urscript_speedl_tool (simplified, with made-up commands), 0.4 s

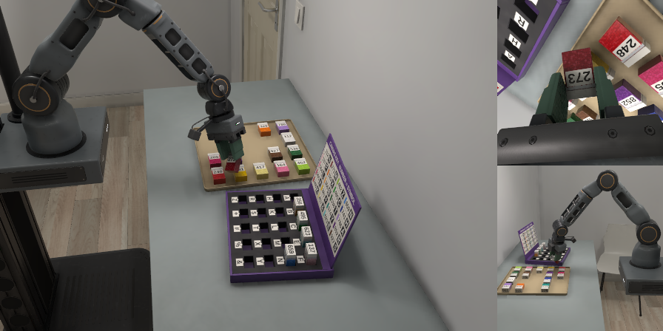R -35 711 1031, 25 93 -27, -78 36 52, 33. Base. Camera 804, 1 59 81, 100 -2 0

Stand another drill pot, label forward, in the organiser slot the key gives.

speedl(in_tool([0.124, -0.177, 0.065, -0.02, -0.39, 0.63]), a=5)
rq_move(175)
set_base([0.000, 0.000, 0.000])
